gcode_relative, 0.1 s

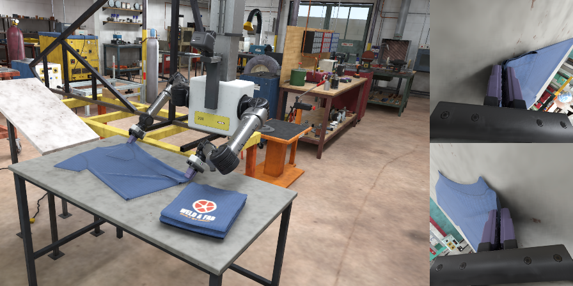R 40 -599 22, 61 -22 -76, -72 26 -65, 4. L 251 -21 23, 60 -22 -77, 72 -26 64, 6. Base. Camera 1614 826 762, -84 -44 -32, -48 87 7

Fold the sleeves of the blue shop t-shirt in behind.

T1 G91 G1 X0.0 Y0.0 Z0.0 A0.0 B0.0 C0.0 S1.2
T2 G91 G1 X-0.4 Y0.3 Z-0.4 A0.0 B0.0 C0.0 S7.4
